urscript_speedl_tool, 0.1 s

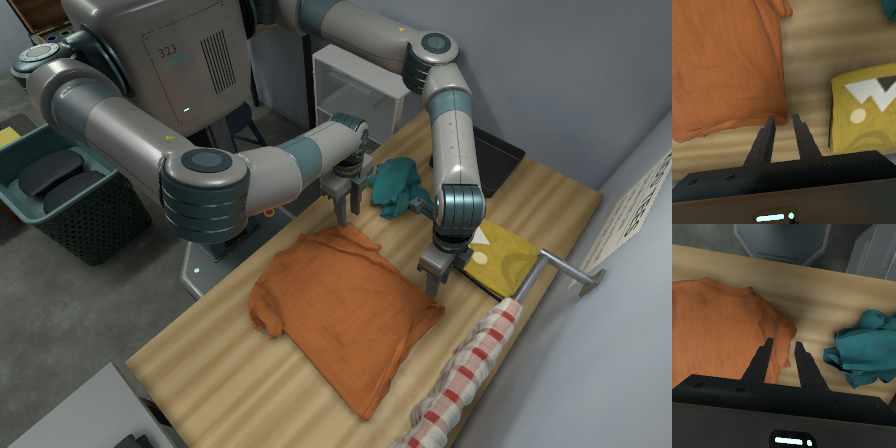R 29 738 543, 4 100 -3, 67 0 74, 41. L 221 738 353, 7 100 -7, 67 0 74, 33. Base. Camera 1608, 0 82 57, 100 0 0

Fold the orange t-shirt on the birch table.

speedl(in_tool([0.010, 0.015, 0.079, 0.10, 0.04, 0.13]), a=5) # right
rq_move(174) # right
speedl(in_tool([0.029, -0.015, 0.098, -0.02, 0.10, 0.09]), a=5) # left
rq_move(190) # left
set_base([0.000, 0.000, 0.00])
